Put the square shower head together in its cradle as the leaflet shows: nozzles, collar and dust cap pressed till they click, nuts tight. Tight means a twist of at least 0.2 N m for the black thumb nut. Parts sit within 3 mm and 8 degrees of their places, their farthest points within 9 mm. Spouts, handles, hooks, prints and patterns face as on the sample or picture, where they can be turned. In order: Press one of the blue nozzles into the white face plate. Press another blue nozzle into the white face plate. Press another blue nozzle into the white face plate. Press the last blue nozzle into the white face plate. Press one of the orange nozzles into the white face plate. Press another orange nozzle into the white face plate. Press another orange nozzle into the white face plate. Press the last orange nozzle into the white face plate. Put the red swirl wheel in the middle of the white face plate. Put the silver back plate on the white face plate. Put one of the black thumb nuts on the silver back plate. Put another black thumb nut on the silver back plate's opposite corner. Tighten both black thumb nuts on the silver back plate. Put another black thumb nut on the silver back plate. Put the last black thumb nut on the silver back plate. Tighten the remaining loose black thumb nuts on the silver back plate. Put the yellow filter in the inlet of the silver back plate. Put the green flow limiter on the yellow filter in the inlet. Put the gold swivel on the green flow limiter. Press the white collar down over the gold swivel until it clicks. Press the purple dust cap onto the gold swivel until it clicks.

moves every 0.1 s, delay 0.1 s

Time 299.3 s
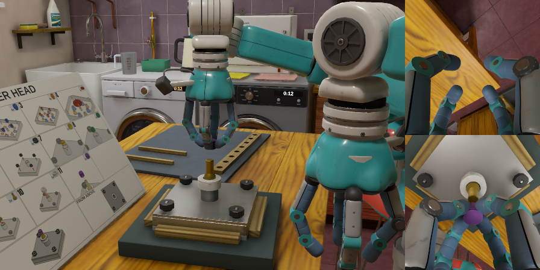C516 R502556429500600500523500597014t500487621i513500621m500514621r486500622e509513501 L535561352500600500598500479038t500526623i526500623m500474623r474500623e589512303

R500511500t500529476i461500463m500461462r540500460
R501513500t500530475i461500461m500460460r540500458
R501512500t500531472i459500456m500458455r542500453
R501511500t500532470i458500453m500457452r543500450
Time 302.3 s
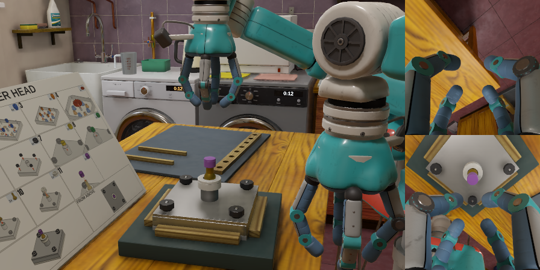C516 R502538429500600500523500597032t500477623i523500623m500523623r477500623e514500499 L535561352500600500598500479038t500526623i526500623m500474623r474500623e589512303

hold
hold
hold
hold
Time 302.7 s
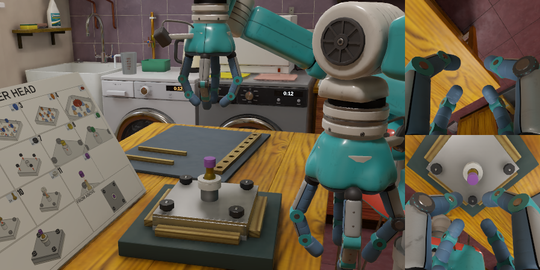C516 R502538429500600500523500597033t500477623i523500623m500523623r477500623e514500499 L535561352500600500598500479038t500526623i526500623m500474623r474500623e589512303

hold
hold
hold
hold
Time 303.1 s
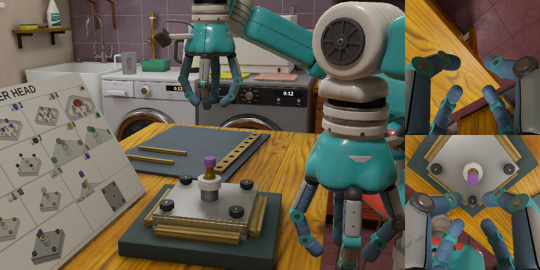C516 R502538429500600500523500597033t500477623i523500623m500523623r477500623e514500499 L535561352500600500598500479038t500526623i526500623m500474623r474500623e589512303

done
